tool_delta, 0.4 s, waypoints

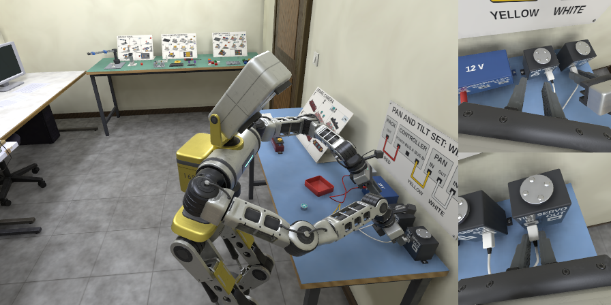R 570 783 715, 61 79 4, 7 0 -100, 16. L 542 698 863, 63 74 -25, -37 0 -93, 28. Base. Camera 1627, -1 51 86, 100 2 0

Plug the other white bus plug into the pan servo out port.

R505500504501503500484 L500500501500500500500 B500500500
